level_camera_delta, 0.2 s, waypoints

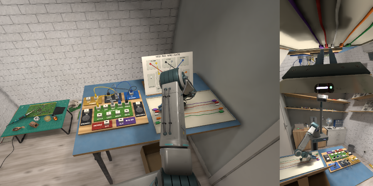R 144 709 610, -80 58 -16, 19 -1 -98, 16. Base. Head -16 43. Camera 1550, 0 68 73, 100 0 0

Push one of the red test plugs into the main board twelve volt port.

R499502500500500500500 B500500500
